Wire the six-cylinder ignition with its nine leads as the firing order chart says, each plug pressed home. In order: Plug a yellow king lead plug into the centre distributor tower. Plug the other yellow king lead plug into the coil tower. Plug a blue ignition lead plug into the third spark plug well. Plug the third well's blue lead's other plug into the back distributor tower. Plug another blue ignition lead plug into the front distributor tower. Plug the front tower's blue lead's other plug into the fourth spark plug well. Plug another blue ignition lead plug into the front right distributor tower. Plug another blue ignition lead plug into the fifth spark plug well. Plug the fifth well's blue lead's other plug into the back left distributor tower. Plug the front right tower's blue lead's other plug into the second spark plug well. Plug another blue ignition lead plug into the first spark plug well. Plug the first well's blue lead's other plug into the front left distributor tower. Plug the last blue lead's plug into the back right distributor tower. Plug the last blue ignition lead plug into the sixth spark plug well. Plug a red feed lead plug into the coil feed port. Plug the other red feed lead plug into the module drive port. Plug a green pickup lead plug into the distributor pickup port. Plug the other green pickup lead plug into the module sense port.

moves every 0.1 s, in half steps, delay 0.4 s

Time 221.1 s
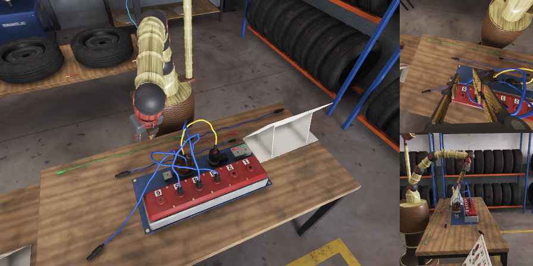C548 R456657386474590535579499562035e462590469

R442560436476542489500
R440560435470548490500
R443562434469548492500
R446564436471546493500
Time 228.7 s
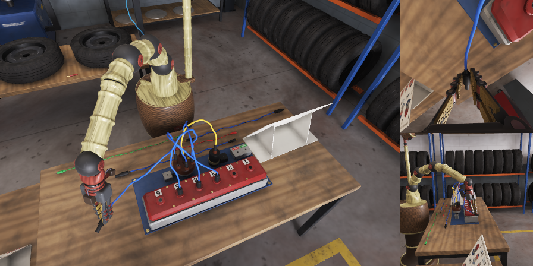C548 R418716339494598480596500472020e438615452

R538398548516464501500
R540400548516462501500
R542400546516462501500
R545400544515464503500
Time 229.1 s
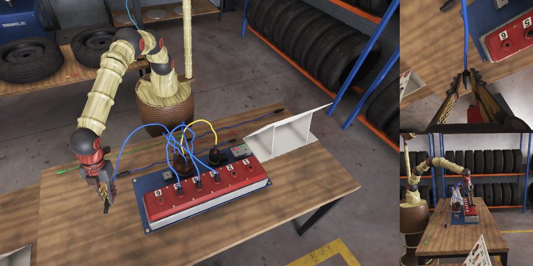C548 R425696350500599488600500498020e440603459

R548398541516464505500
R551398538516464505500
R558402533516464505500
R559404527515466507500
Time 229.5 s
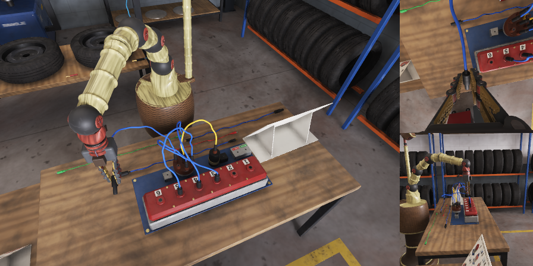C548 R433676359501600498597500525020e444596465

R559414519515470507500
R555428514512474508500
R544446509508482505500
R531462508507488504500
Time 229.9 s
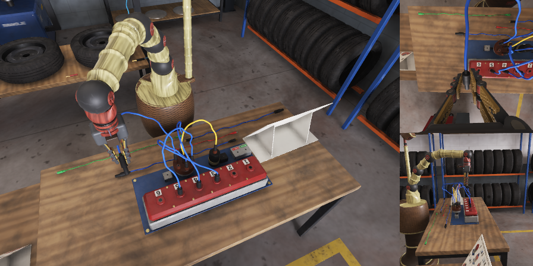C548 R444656366496600507588500548020e449592466

R516480505
R507492504
hold
R501496506
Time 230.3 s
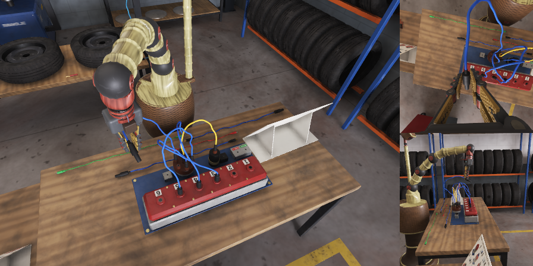C548 R454643367490599513579500562020e456594463

R501496506500498500500
hold
hold
B500504500
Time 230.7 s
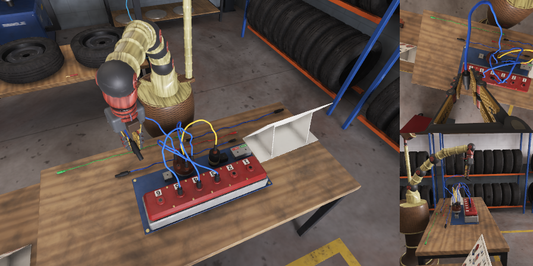C548 R455642367489598514578499563020e457596461

B501513500
B502525500
B504537500
B505547500
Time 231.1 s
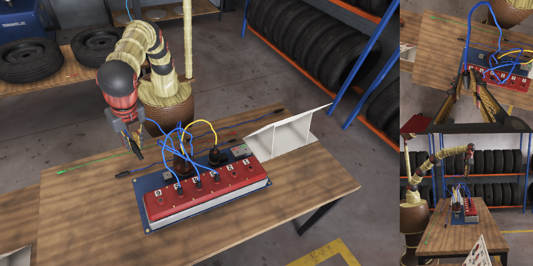C548 R455641367489598514577499564020e457596461

B505556500
B506562500
B506567500
B506569500
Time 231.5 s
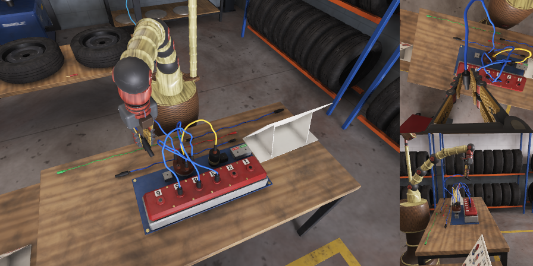C548 R466641372489598515577499564020e466596465

B506569500
B506565501
B506560501
B505553500
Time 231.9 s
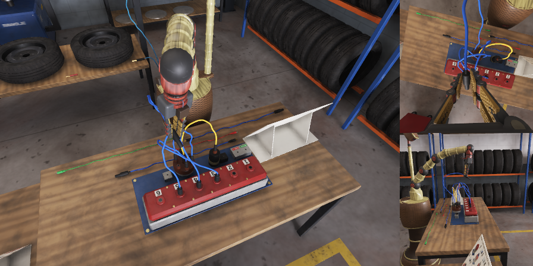C548 R490641382489598514577499563020e489596474

B504544500
B503533500
B502520500
hold
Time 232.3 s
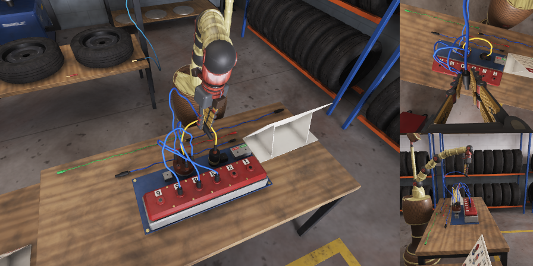C548 R515641393489598514577500564020e513596484

hold
hold
hold
hold
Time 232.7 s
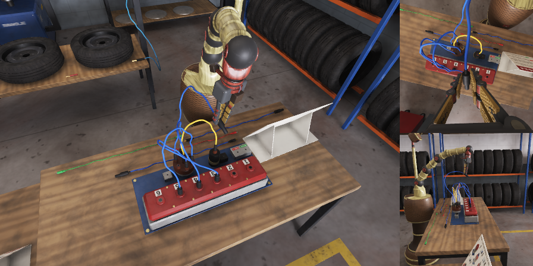C548 R526641398489598514577500564020e526596490

hold
hold
hold
hold
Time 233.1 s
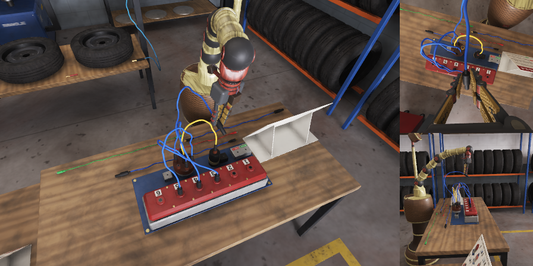C548 R524642397489598515577499563020e527596490

hold
R503500507
R518512512502498501500
R532526521503494502500
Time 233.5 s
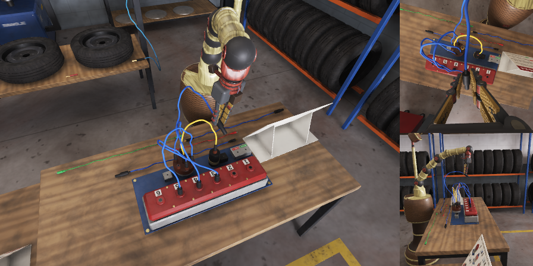C548 R525641397489598514577499564020e527596490

R528528535507484507500
R509520549511474512500
R488502554513468516500
R470488550513468516500
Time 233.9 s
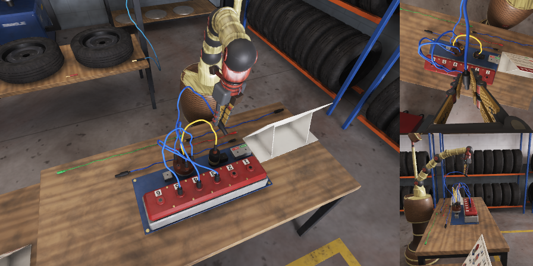C548 R527644398489598515577499564020e527595491

R460478536513468516500
R452474519512470518500
R444472483511470519500
R444474447510472521500
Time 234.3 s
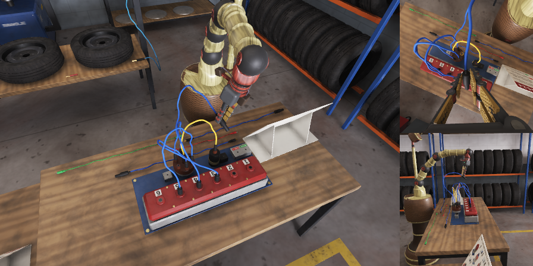C548 R527647407477595520563500577020e531590497

R469498423509472523500
R503530418509474527500
R535560442509476530500
R556576472506478530500
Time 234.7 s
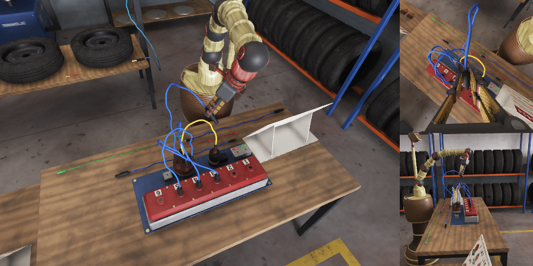C548 R517642407461590520545499589020e531589499

R565582495505478529500
R566582505504480527500
R564584508504484527500
R564588508503486525500
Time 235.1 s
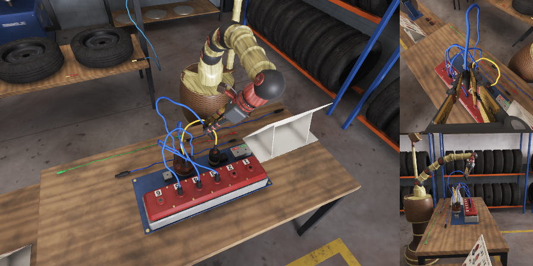C548 R518650392443580519529498596020e537604484

R566588512503486525500
R565586514504486524500
R563586517504486524500
R558588517502486523500
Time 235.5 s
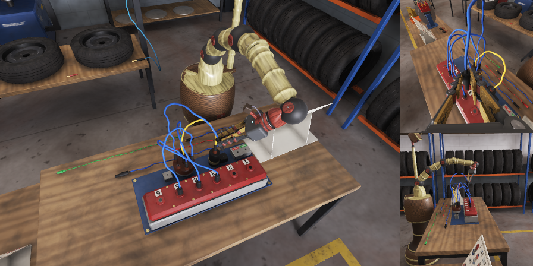C548 R532668393426566513516500599020e549609484

R554592516499486523500
R546592513499486523500
R533588512500488519500
R518578509500492514500
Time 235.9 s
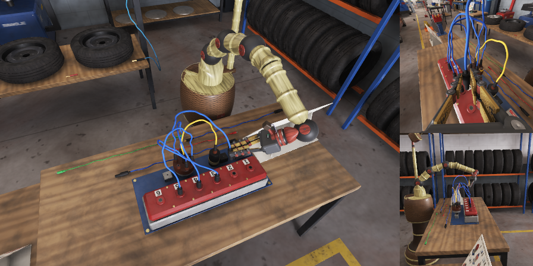C548 R545687395415552506506499600020e561618484

R501560506499496509500
R489540502499498504500
R487518501500498500500
hold
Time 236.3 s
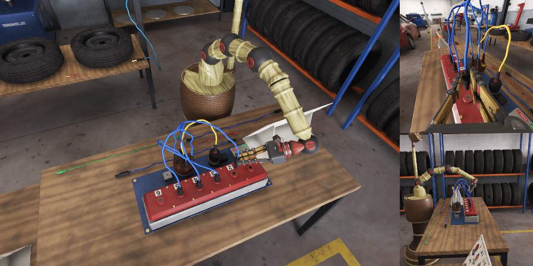C548 R554706397407538498497499600020e571630482

hold
hold
R499498502
hold
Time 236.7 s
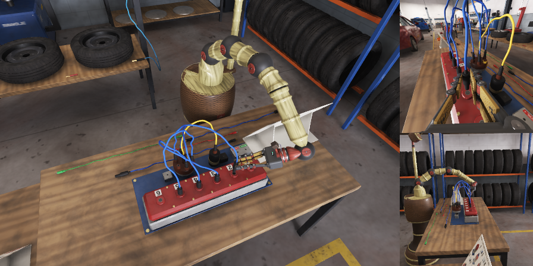C548 R553713398406535496495500600020e573636481

R497498501
R496498499
hold
hold
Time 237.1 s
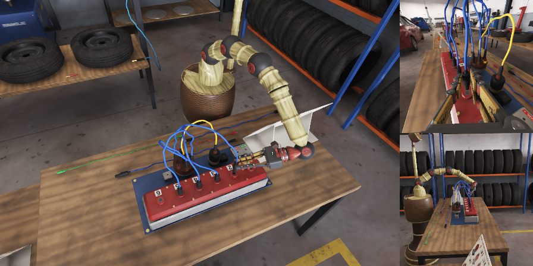C548 R554713398406535496496500600020e573636481

hold
R498498503
R499504504
R501508503
R501510503
R501508503
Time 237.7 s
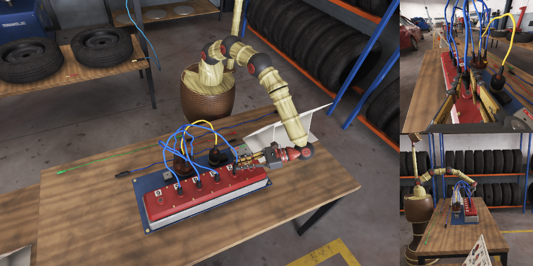C548 R553714397406535496496500600020e573637481

R499508504
R498506503
R497508501
R497508501
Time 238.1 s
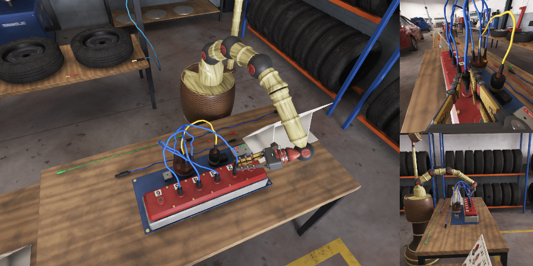C548 R554716398406535496496499600020e573638480

R497508501
R498508503
R496510502
R497508501
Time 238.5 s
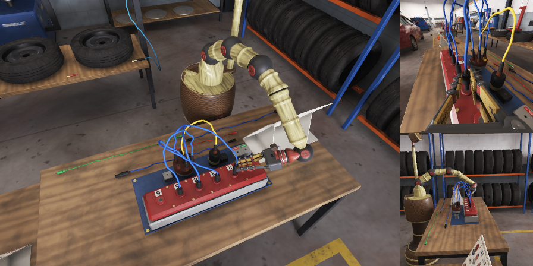C548 R554718398406535496496500600020e573639480

R497508501
R496512502
R496514502
R496512502
